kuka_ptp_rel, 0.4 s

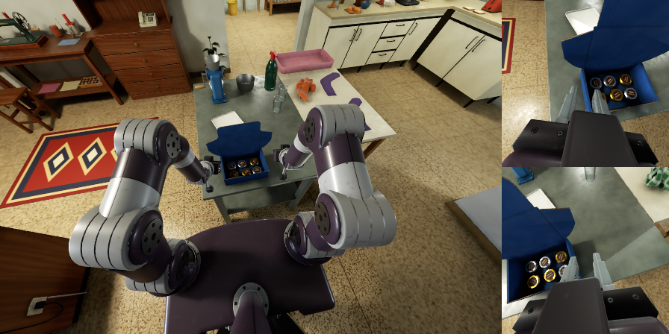R joints 6 -1 63 104 1 -30 0, 469 -238 210, 70 -8 -71, -12 -99 0, 30. L joints -14 13 52 106 -1 -36 0, 477 81 193, 69 -18 -70, -26 -97 0, 30. Torso joints 798. Base. Camera 11 -14 859, 52 -9 -85, -17 -99 0

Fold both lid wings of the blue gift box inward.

R: PTP_REL {A1 -0.08, A2 -0.05, A3 0.00, A4 0.05, A5 0.14, A6 -0.02, A7 -0.08}
L: PTP_REL {A1 0.07, A2 -0.03, A3 0.03, A4 0.04, A5 -0.11, A6 -0.05, A7 0.05}
SET_base({forward 4.6, left -35.2, turn_left 4.95})
